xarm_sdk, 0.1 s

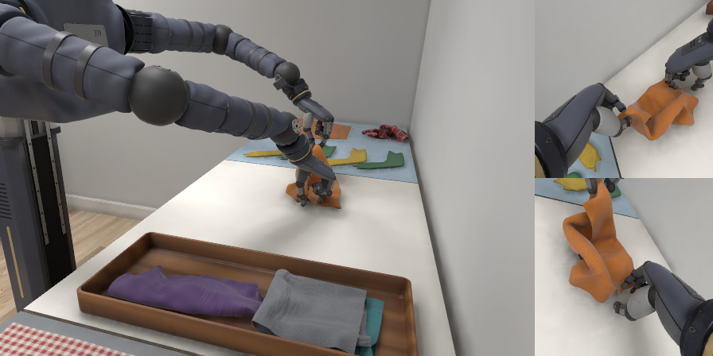R 592 166 16, -4 3 -100, 77 64 -1, 17, tips 15 24 124, 15 69 125, 6 44 74, -10 40 66, -21 39 59. L 570 332 110, 4 -13 -99, -99 14 -6, 0, tips 17 -39 123, 17 -54 124, 6 -45 62, -10 -43 56, -22 -42 51. Base. Camera 725 -741 401, -25 91 -34, 96 28 4
right.set_servo_cartesian([592.4, 166.2, 15.6, -179.3, -3.0, 130.0])
right.set_gripper_position(152)
right.move_thumb(15.0, 24.5, 124.1)
right.move_index(15.1, 69.4, 125.3)
right.move_middle(6.3, 43.7, 74.5)
right.move_ring(-9.7, 40.3, 65.7)
right.move_little(-21.4, 39.1, 59.1)
left.set_servo_cartesian([570.4, 332.1, 110.3, -176.6, -6.9, -98.3])
left.set_gripper_position(0)
left.move_thumb(16.7, -39.4, 122.8)
left.move_index(17.3, -53.7, 123.8)
left.move_middle(6.4, -45.4, 62.4)
left.move_ring(-10.3, -43.2, 55.9)
left.move_little(-22.0, -41.8, 50.8)
base.move(0.0, 0.0, 0.0)

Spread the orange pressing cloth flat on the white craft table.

right.set_servo_cartesian([592.5, 166.4, 16.4, -179.2, -3.0, 130.0])
right.move_thumb(15.2, 24.7, 124.1)
right.move_index(15.7, 69.4, 125.4)
right.move_middle(6.8, 43.5, 74.3)
right.move_ring(-9.6, 40.4, 66.3)
right.move_little(-20.7, 39.3, 59.9)
left.set_servo_cartesian([570.7, 332.2, 110.3, -176.6, -6.9, -98.3])
left.set_gripper_position(3)
left.move_thumb(17.3, -52.3, 117.8)
left.move_index(19.0, -41.7, 118.7)
left.move_middle(6.3, -44.6, 63.1)
left.move_ring(-10.7, -42.6, 55.8)
left.move_little(-21.6, -41.8, 50.8)
